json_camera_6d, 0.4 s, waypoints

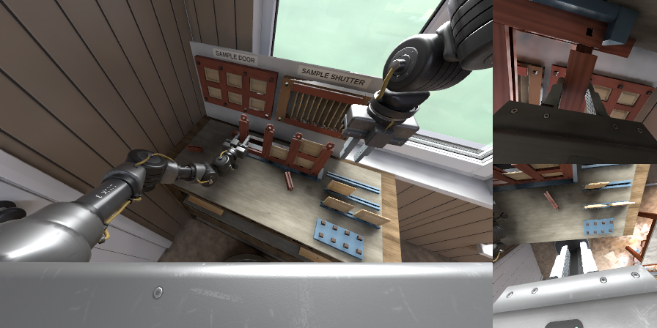R 259 -22 406, 0 59 81, 96 23 -17, 22. L -13 -135 820, 42 -68 60, -90 -35 25, 39. Base. Head 0 54. Camera 708, 0 -58 -81
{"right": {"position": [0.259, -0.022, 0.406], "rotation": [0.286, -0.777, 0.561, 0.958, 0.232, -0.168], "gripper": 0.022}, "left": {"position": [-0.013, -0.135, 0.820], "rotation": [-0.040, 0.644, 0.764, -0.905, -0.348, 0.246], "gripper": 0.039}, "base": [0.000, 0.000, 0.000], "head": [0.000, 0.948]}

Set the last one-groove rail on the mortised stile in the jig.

{"right": {"position": [0.260, -0.022, 0.407], "rotation": [0.286, -0.777, 0.561, 0.958, 0.232, -0.168], "gripper": 0.022}, "left": {"position": [-0.013, -0.128, 0.828], "rotation": [-0.041, 0.646, 0.763, -0.905, -0.347, 0.245], "gripper": 0.030}, "base": [0.000, 0.000, 0.000], "head": [0.001, 0.948]}
